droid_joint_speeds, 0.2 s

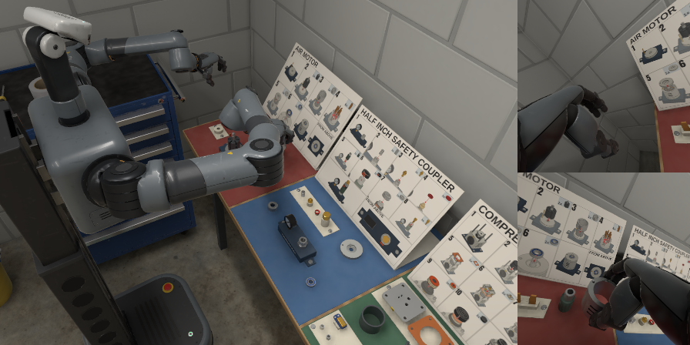R joints 84 36 -83 92 -141 78 -68, 616 21 954, 27 13 -95, 89 -42 20, 59, tips 16 9 124, 27 85 125, 6 84 124, -13 42 57. L joints 13 81 -11 112 -149 64 -115, 591 402 1010, 32 18 -93, -82 -43 -37, 56, tips 17 -10 123, 27 -83 125, 6 -83 125, -13 -40 66. Torso joints 672. Base. Camera 28 -845 1861, 36 60 -71, 86 -52 0

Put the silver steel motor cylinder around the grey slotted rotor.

[0.13, 0.01, 0.06, 0.36, 0.11, -0.29, -0.33, 0.53, 0.000, 0.000, 0.000, 0.000, 0.000, 0.000, 0.000, 0.000, 0.000, 0.000, 0.000, 0.000, 0.01, 0.00, 0.00, 0.00, 0.00, 0.01, 0.00, 0.42, 0.000, 0.000, 0.000, 0.000, 0.000, 0.000, 0.000, 0.000, 0.000, 0.000, 0.000, 0.000, 0.000, 0.000, 0.000, 0.00]
